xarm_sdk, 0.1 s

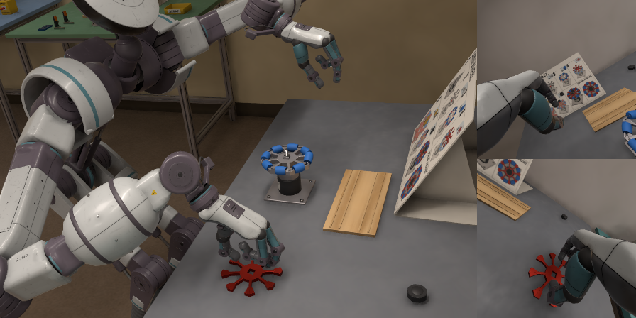R 675 -297 32, 2 -1 -100, 100 8 2, 35, tips 23 20 140, 23 96 141, 8 55 93. L 651 197 243, 34 -2 -94, -93 -11 -34, 13, tips 21 -34 153, 23 -82 155, 8 -54 92. Camera 1196 -1034 815, -49 71 -50, 85 50 -13
right.set_servo_cartesian([675.1, -296.7, 32.4, 179.0, 0.5, 94.6])
right.set_gripper_position(249)
right.move_thumb(23.2, 20.0, 139.9)
right.move_index(23.3, 96.0, 141.3)
right.move_middle(8.5, 54.6, 93.4)
left.set_servo_cartesian([651.4, 197.2, 242.8, -160.1, -3.4, -84.6])
left.set_gripper_position(93)
left.move_thumb(21.2, -34.5, 153.3)
left.move_index(22.9, -81.9, 154.7)
left.move_middle(8.5, -53.9, 92.3)

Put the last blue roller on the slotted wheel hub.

right.set_servo_cartesian([675.3, -297.1, 32.2, 178.9, 0.3, 94.7])
right.set_gripper_position(246)
right.move_index(23.5, 96.0, 141.8)
right.move_middle(8.5, 54.6, 93.6)
left.set_servo_cartesian([655.9, 149.7, 222.4, -164.2, -2.4, -81.9])
left.move_thumb(21.0, -34.3, 153.3)
left.move_index(22.8, -80.9, 154.7)
left.move_middle(8.4, -54.0, 92.5)
